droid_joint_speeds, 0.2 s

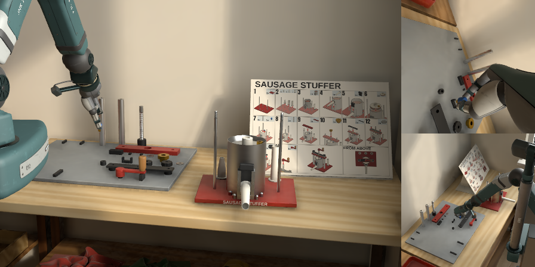R joints -77 34 109 -4 -28, 189 571 1006, 30 5 -95, -17 99 0, 0, tips 18 36 124, 16 59 125, 7 45 63. Torso joints 730. Base. Camera 449 -1029 1391, 2 97 -25, 100 -2 1

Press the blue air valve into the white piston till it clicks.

[-0.01, 0.00, 0.00, 0.00, 0.00, 1.00, 0.000, 0.000, 0.000, 0.000, 0.000, 0.000, 0.000, 0.000, 0.000, 0.000, 0.281, -0.002, -0.08]
